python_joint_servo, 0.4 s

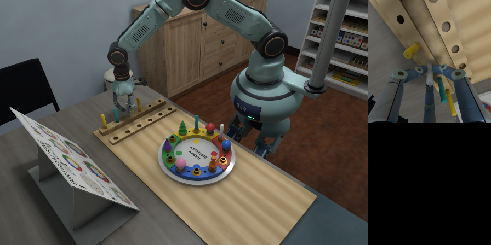R joints 33 44 81 7 47 -66, 470 -319 74, 0 0 -100, 87 49 0, 14, tips 0 -14 146, 13 8 147, -13 8 147. Torso joints 236. Base. Camera 934 518 744, -54 -56 -63, -72 69 0
arm.servo_j([0.570, 0.760, 1.416, 0.118, 0.829, -1.153])
arm.gripper.move(0.014)
arm.move_thumb(0.000, -0.014, 0.146)
arm.move_index(0.013, 0.008, 0.147)
arm.move_middle(-0.013, 0.008, 0.147)
torso.move(0.236)
base.move(0.000, 0.000, 0.000)

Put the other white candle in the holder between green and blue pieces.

arm.servo_j([0.570, 0.761, 1.414, 0.118, 0.828, -1.153])
arm.gripper.move(0.000)
arm.move_thumb(0.000, -0.008, 0.144)
arm.move_index(0.006, 0.003, 0.143)
arm.move_middle(-0.006, 0.003, 0.143)
